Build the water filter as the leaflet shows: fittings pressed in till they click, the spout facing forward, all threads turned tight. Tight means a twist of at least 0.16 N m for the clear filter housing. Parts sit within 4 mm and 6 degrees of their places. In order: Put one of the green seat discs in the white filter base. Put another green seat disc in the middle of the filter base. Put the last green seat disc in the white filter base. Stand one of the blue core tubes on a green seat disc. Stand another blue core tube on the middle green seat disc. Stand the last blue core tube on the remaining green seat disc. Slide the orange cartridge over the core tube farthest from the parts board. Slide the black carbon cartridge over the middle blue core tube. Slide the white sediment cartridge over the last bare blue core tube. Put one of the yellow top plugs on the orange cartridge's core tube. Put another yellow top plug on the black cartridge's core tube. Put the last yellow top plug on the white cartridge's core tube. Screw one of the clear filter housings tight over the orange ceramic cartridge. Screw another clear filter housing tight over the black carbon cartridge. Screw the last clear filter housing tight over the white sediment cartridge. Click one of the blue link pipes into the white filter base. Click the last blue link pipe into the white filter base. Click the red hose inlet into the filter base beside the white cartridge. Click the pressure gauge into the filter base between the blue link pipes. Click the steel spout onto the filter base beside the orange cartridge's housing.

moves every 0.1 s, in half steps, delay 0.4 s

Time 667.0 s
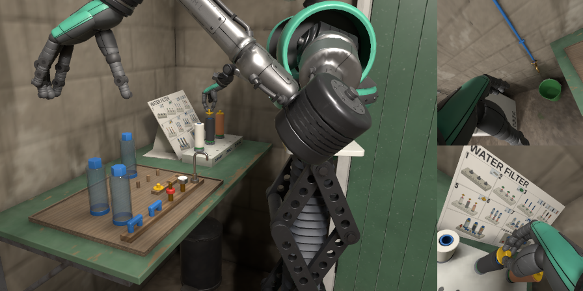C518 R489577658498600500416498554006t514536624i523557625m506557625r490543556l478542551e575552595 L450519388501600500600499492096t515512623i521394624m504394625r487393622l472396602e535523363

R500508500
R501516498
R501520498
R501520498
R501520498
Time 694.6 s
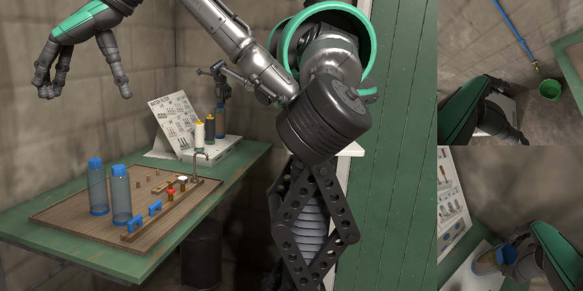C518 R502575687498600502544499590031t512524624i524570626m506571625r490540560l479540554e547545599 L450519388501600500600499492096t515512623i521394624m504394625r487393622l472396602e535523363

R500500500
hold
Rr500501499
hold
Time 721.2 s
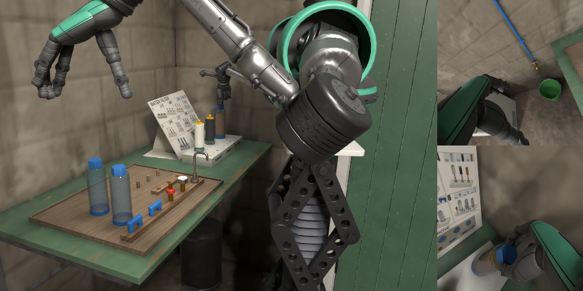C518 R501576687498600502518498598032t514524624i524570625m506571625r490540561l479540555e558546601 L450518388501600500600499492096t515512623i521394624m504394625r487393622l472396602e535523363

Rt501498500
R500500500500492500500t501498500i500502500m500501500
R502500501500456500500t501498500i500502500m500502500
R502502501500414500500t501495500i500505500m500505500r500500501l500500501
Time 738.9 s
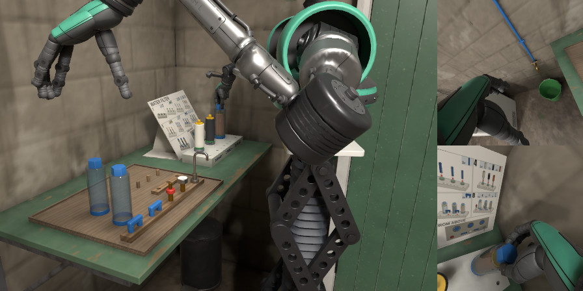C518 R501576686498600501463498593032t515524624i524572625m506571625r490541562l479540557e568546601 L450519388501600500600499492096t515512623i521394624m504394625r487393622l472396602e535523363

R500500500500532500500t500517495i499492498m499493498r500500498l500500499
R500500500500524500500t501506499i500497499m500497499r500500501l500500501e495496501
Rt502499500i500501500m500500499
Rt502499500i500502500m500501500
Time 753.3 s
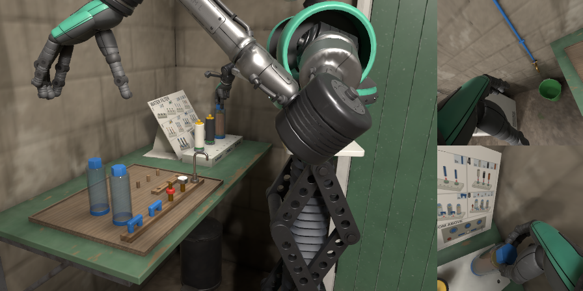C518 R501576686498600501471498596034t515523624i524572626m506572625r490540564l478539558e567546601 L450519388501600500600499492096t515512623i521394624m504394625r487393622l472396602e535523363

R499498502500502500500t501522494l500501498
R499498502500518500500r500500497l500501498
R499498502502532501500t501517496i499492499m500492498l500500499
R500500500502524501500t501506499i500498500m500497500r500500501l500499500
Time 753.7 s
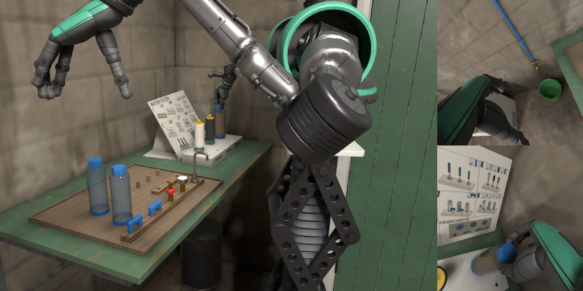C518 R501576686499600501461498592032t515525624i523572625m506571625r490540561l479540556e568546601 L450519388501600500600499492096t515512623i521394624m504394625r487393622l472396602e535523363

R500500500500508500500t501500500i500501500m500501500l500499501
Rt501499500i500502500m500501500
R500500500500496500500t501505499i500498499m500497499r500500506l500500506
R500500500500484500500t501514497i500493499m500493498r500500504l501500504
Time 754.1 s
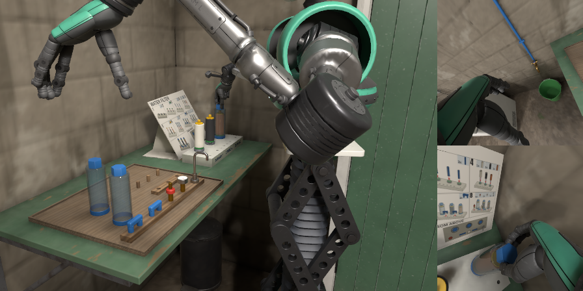C518 R501576686498600502475498597033t514524625i523572626m506572625r491540558l479540553e567546601 L450519388501600500600499492096t515512623i521394624m504394625r487393622l472396602e535523363

R500500500500472500500t502522494i499489498m500490497r499501500l500501500
R500500500500476500500t502524493i499488498m499489497r500500497l501501497
Rr500500497
Rr500500497l501501498
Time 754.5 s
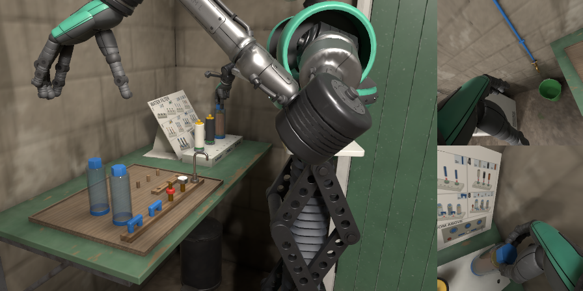C518 R501576686498600502473498596034t515523625i524573625m506572625r491540563l478539557e567546601 L450519388501600500600499492096t515512623i521394624m504394625r487393622l472396602e535523363

R500500500500504500500m500490497l500500498
R500500500500518500500r500501497l500500498e498496503
R500500500500532500500t501518496i499492499m500492498l500500499
R500500500500524500500t501506499i500497499m500497499r500500501
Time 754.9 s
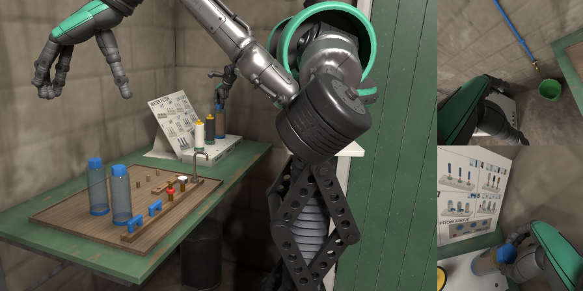C518 R501576686498600502461498592032t515524624i524572625m506571625r490541560l479540555e568546601 L450519388501600500600499492096t515512623i521394624m504394625r487393622l472396602e535523363

Rt501499500i500501500m499500500l500500501
Rt501499500i500502500m499501500
R500500500498496499500t501505499i500498499m500498499r500499507l500498506
R500500500500482500500t501514497i499493499m500494498r500500504l500499504
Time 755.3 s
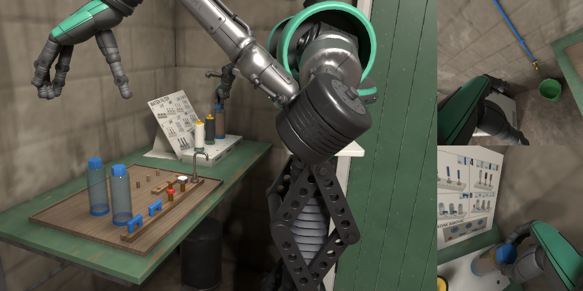C518 R501576686498600502476497597033t514524625i524571626m506571625r490541558l479541553e567545601 L450519388501600500600499492096t515512623i521394624m504394625r487393622l472396602e535523363

R502498501500470500500t502522495i499489498m500490497r500501500l500500501
R502498501500478500500t502524494i499489498m500489497r500500497l501501497
Ri499488498r500500497
R500498500500498500500t500522493r499500497l501501498
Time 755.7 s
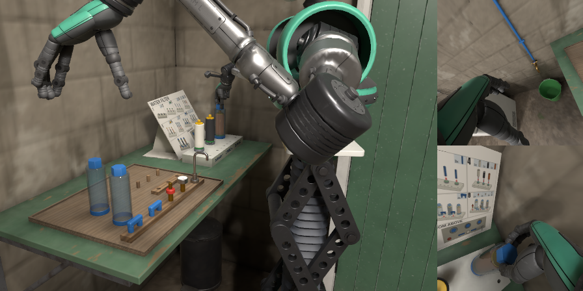C518 R501576686499600502473498596034t515523624i524573625m506572625r490540563l479539557e567545601 L450519388501600500600499492096t515512623i521394624m504394625r487393622l472396602e535523363

Rl500500498
Rr500501497l500500498
R500500500500504500500
R500500500500520500500r500501498l500501498
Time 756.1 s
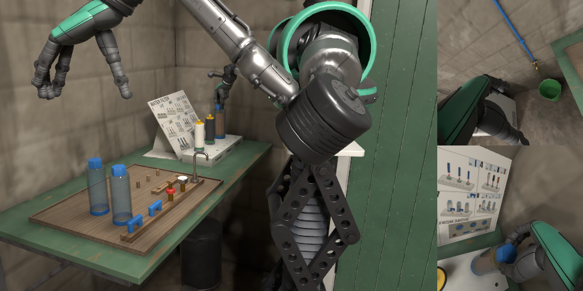C518 R501576686499600501461498592032t516525625i524572626m506571625r490541560l479540555e569545601 L450519388501600500600499492096t515512623i521394624m504394625r487393622l472396602e535523363

R500500500500534500500t500517496i499492498m500492498
R500500500500526500500t501506499i499497499m500497499r499500500l500500501
R500500500500508500500t501499500i500501500m499500500r500499501
Rt502499500i500502500m500501500
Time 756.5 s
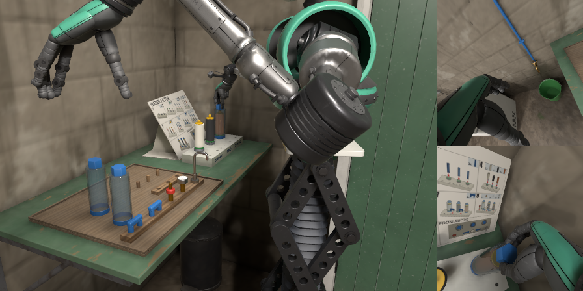C518 R501576686499600502466498594032t514524624i524571626m506571625r490542558l479540553e568545601 L450519388501600500600499492096t515512623i521394624m504394625r487393622l472396602e535523363

R500500500500496500500t501505499i499498499m500498499r500499508l501499507
R500500500500490500500t501514497i499493499m500494498r500500506l501499505
R500498500500482500500t502522495i499489498m500490497r500501502l501500501
R500498500500486500500t502524494i499489498m500489497r500500497
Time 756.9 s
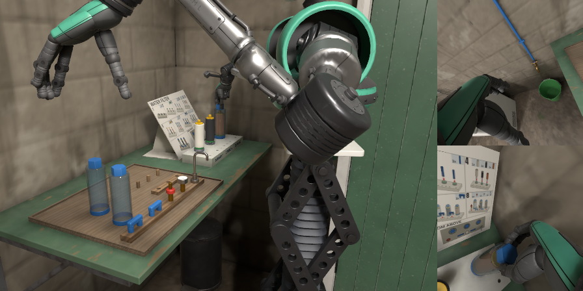C518 R501576686498600502477498597035t514522624i524573626m506572626r490541558l478540553e567546601 L450519388501600500600499492096t515512623i521394624m504394625r487393622l472396602e535523363

Rr500500497
Ri498489498r500500497l500500498
Rt501522494l500500498
R500500500500510500500r500501497l500500498
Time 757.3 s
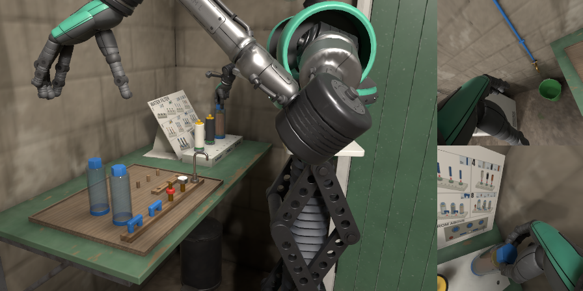C518 R501576686499600502468498595032t515524624i524572625m506571625r490541562l479540556e568545601 L450519388501600500600499492096t515512623i521394624m504394625r487393622l472396602e535523363

R500500500500520500500t500517496i499491498m500492498
Rt500506499i500497499m500497499r500500501l500500501
R500500500500502500500t501500500i500501500m500501500
Rt502499500i500502500
R502500501500496500500t501505499i500498500m499498500r500499507l501499505
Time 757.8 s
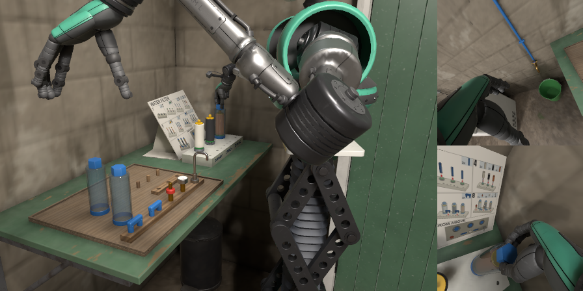C518 R501576686498600502470498595032t515525625i524572626m507571625r490541559l479540554e568546601 L450519388501600500600499492096t515512623i521394624m504394625r487393622l472396602e535523363

R500500500500484500500t501514497i499493499m499493498r500499504l501499503
R500500500500472500500t502522494i499489498m499490497r500501500l501500500
R500500500500476500500t502524493i499489497m500489496r500500497
Rt501524493m500490497r500500497
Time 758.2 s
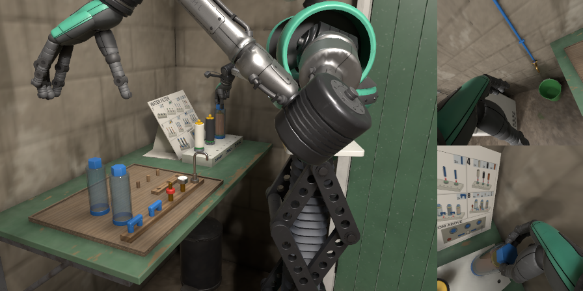C518 R501576686498600502475498597036t514522625i524573626m507573625r490541560l478540555e567546601 L450519388501600500600499492096t515512623i521394624m504394625r487393622l472396602e535523363

Rr500500497l500500498
R500498500500502500500l500500498
R500498500500518500500r500500497l500500498
R499498502500532500500t500517496i499492499m500492498r500500498
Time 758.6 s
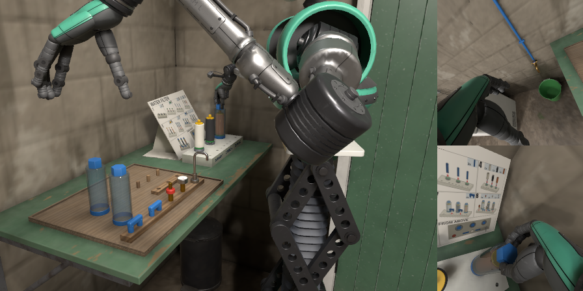C518 R501576686498600502461498592032t515525624i524572625m506571625r490541562l479540556e569545601 L450519388501600500600499492096t515512623i521394624m504394625r487393622l472396602e535523363

R500498500500526500500t501506499i500497500m500497499r500500501l500500501
R500498500500508500500t501500500i500501500m499500500
Rt501499500i500502500m500501500
R502500501500496500500t502505499i499497499m500498499r499500506l500499505
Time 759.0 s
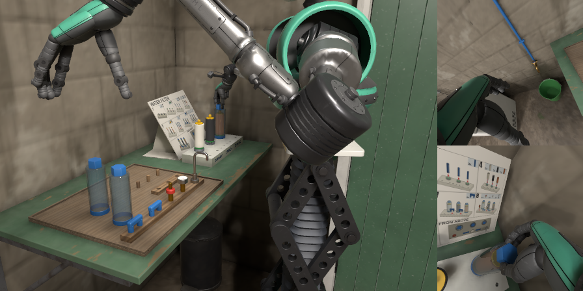C518 R501576686498600502469498595032t514525624i524572625m506571625r491541559l479540554e567546601 L450519388501600500600499492096t515512623i521394624m504394625r487393622l472396602e535523363

R502500501500484500500t502514497i499493499m500494498r499500504l500500503
R500500500500472500500t502522494i499489498m500490497r500501500l500501500
R500500500500476500500t502524493i499488498m500490497r500500497l501501497
Rt501523493r500500497
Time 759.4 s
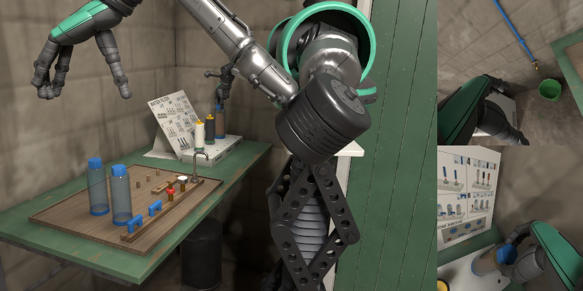C518 R501576686498600502475498597036t514522625i524573625m506573625r491541560l479540555e567546601 L450519388501600500600499492096t515512623i521394624m504394625r487393622l472396602e535523363

Rr500500497l501501498
R500498500500502500500l500501498
R500498500500518500500r500501497l500500498
R500500500500532500500t501517496i499491498m499493498l500500499e491496504
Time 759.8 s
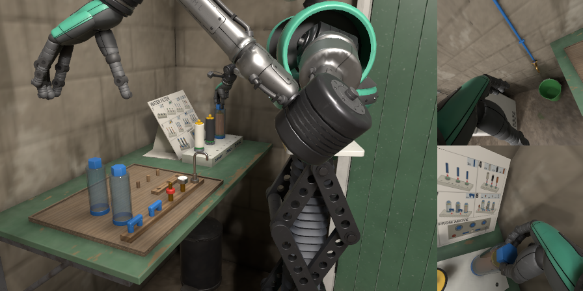C518 R501576686498600502461498592032t515524624i524572625m507571625r490541561l479540556e568546601 L450519388501600500600499492096t515512623i521394624m504394625r487393622l472396602e535523363

R500500500500524500500t501506499i499497499m500497499r500500501l500500501
Rt501499500i500501500m500501500
Rt501499500i500502500
R500500500498496499500t502505500i499498500m499499500r500499507l501498505
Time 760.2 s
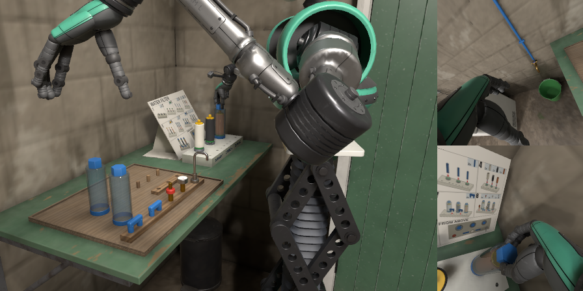C518 R501576686498600502469498595032t514525624i524571625m507571625r490541558l479541553e568546601 L450519388501600500600499492096t515512623i521394624m504394625r487393622l472396602e535523363

R500500500500482500500t502514498i499494499m499494499r500499504l501499503
R500500500500470500500t502521495i499490498m499490498r500501500l501500500
R502500501500478500500t502524493i499489497m500490497r500500497
R502500501500490500500t501523493i499488497m500490497r500500497
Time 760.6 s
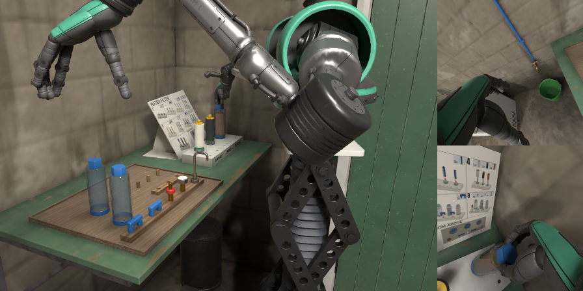C518 R501576686498600502475498597036t514522624i524573625m507573625r490541560l478541555e567545601 L450519388501600500600499492096t515512623i521394624m504394625r487393622l472396602e535523363

Rt500523493r500500497l500500498
R500500500500502500500l500500498
R500500500500520500500t499516496i499492499m500493498r500500497l500500498
R499500502500534500500t499512497i499494499m500495498r500500498
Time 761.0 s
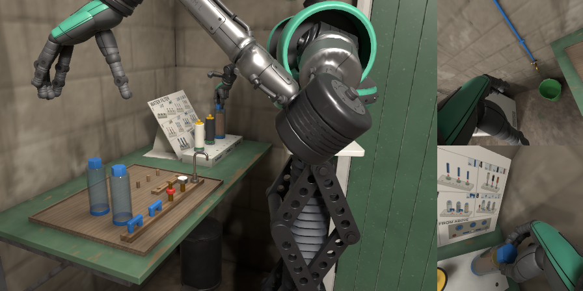C518 R501576686499600501461498592032t515525625i524572625m506571625r490541562l479540556e569545601 L450519388501600500600499492096t515512623i521394624m504394625r487393622l472396602e535523363

R499498502500524500500t501504499i500498499m500498499r500500501l500500501
Rt502500500i500501500m499500500
R502500501t502499500i500502500m500501500
R502500501500496500500t501504499i499500500m500499500r500500507l500499505
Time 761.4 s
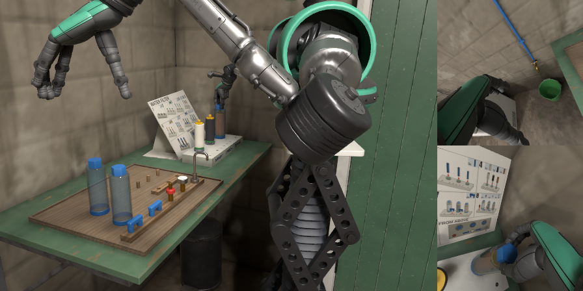C518 R501576686499600502469498595032t514525624i524572625m507572625r490541559l479540553e567545601 L450519388501600500600499492096t515512623i521394624m504394625r487393622l472396602e535523363

R500500500500482500500t501511498i499496499m500496499r500500505l501499504
R500498500500470500500t502516496i499493499m499493498r499501501l501500501
R500498500500476500500t502519496i499492499m499492498r499500497l501501497
Ri499492499
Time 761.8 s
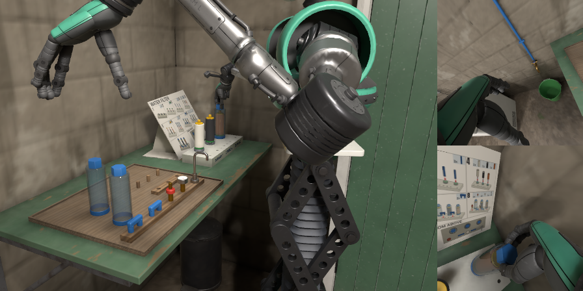C518 R501576686499600502476498597036t514522625i524573625m506573625r491541560l478540555e567545601 L450519388501600500600499492096t515512623i521394624m504394625r487393622l472396602e535523363

Rt500518496m500493498r500500497l500500498
R500500500500504500500i499491498r500500497l500500498
R500500500500518500500l500500498
R500500500500532500500t500513497i499493499m500495499
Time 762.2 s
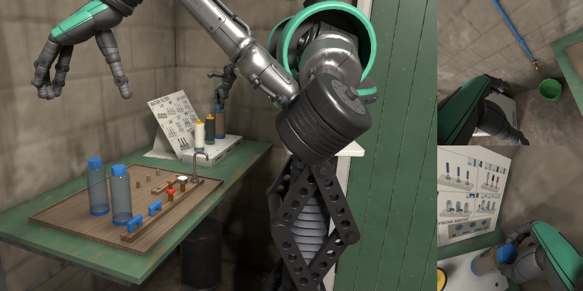C518 R501576686499600502461498592033t516524624i524572625m506571625r490541563l479540557e569545601 L450519388501600500600499492096t515512623i521394624m504394625r487393622l472396602e535523363

R500500500500524500500t501504500i500498500m500498500r500500501l500500501
R500500500500508500500t501499500i500501500m499500500
Rt502499500i500502500m500501500
R502500501500496500500t501505499i500498500m500498499r500500506l501499505
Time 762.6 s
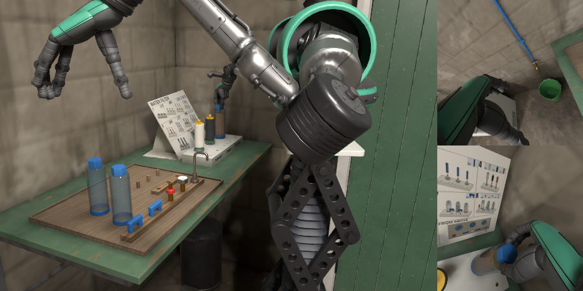C518 R501576686499600502469498595032t514525624i524572625m506572625r490540559l478540553e567545601 L450519388501600500600499492096t515512623i521394624m504394625r487393622l472396602e535523363

R500500500500482500500t501513497i500494499m501494498r500500504l501499504
R500500500500472500500t501519495i499491498m500491497r500501500l501500500
R500498500500478500500t501521495i499490498m500490498r500500497
Rt501521495i499490498m500491498r500500497
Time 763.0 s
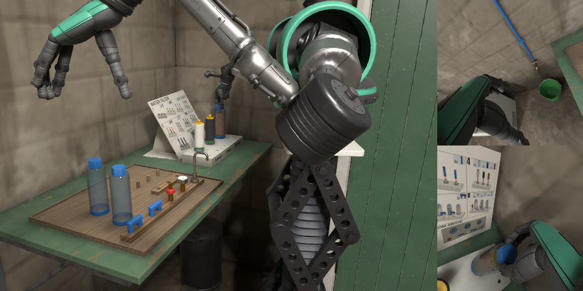C518 R501576686498600502475498597036t515522625i524574625m506573626r490540560l478540555e567545601 L450519388501600500600499492096t515512623i521394624m504394625r487393622l472396602e535523363

Rr500500497l500501498
Rl500501498
R500500500500502500500t500520494r500500497l500501498
R500500500500518500500
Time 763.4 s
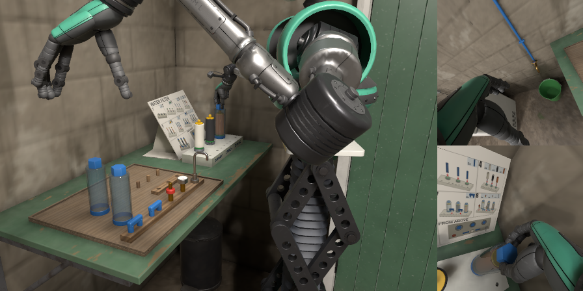C518 R501576686499600502461498592032t515525624i524572625m506571625r490540562l479540556e569545601 L450519388501600500600499492096t515512623i521394624m504394625r487393622l472396602e535523363

R500500500500532500500t500515496i499493499m500493498r500500498l500500499
R499500502500524500500t501505499i500498499m500497499r500500501
Rt502499500i500501500m499500500l500500501
R502498501500498500500t502499500i500502500m500501500
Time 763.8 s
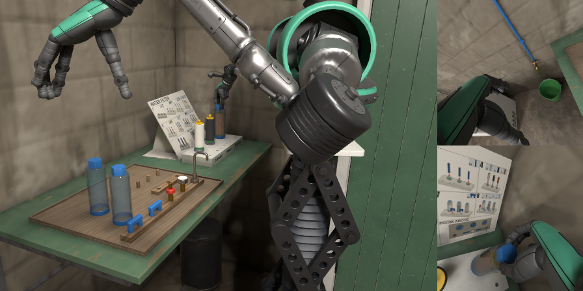C518 R501576686499600502463498593032t515525625i524572625m507571625r490541559l478541553e568545601 L450519388501600500600499492096t515512623i521394624m504394625r487393622l472396602e535523363

Rt501505499i499499500m499498499r500500507l501498506
R500500500500490500500t501513497i499495499m500494498r500500505l501499504
R500500500500484500500t501520495i499491498m499491497r500501501l501500501
R500500500500488500500t501523494i499490498m500490497r500500497l500500497
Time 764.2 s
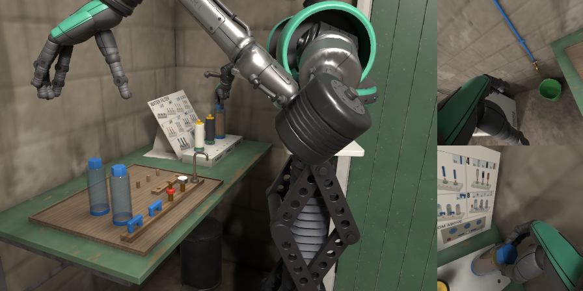C518 R501576686499600502476498597035t514523625i524573625m507572625r490540559l478541553e567545601 L450519388501600500600499492096t515512623i521394624m504394625r487393622l472396602e535523363

Rr500500497l500500498
Ri499490498m500490497r500500497l500500498
Rr500500497l501501498
R500498500500510500500t500522494
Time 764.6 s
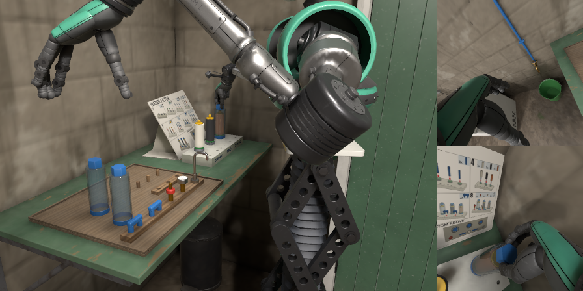C518 R501576686498600502470498595033t515524624i524572625m506571625r490541564l479540557e568545601 L450519388501600500600499492096t515512623i521394624m504394625r487393622l472396602e535523363

R500498500500520500500t500517496i499492499m500492498r500500498l500500499e496496502
Rt500506499i500497500m500497499r500500501l500500501
R500500500500502500500t502500500i500501500m500500499
Rt502499500i500502500m500501500l500500501
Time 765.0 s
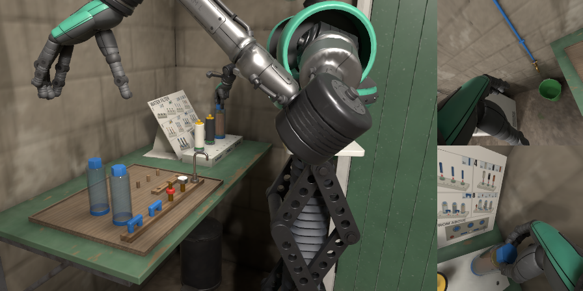C518 R501576686498600502468498595032t515524624i524572625m506571625r490540559l479540554e568545601 L450519388501600500600499492096t515512623i521394624m504394625r487393622l472396602e535523363

R500500500500496500500t502505499i500498500m499498500r499500506l500499505
R500500500500484500500t501514497i499493499m499494499r499500504l500499504
R500500500500472500500t502522495i499489498m499490497r500501500l500500501
R500500500500476500500t502524494i499488498m500490497r500500497l501501497
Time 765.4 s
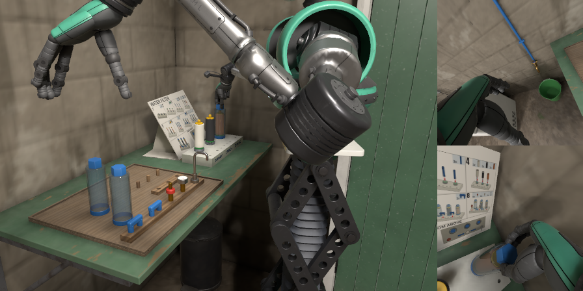C518 R501576686498600502475498597035t514523625i524572625m507572625r491540560l479540554e567545601 L450519388501600500600499492096t515512623i521394624m504394625r487393622l472396602e535523363

Rt501523494r500500497
Ri499488497r500500497l501501498
R500500500500502500500m500490497l500500498
R500500500500518500500r500501497l500500498
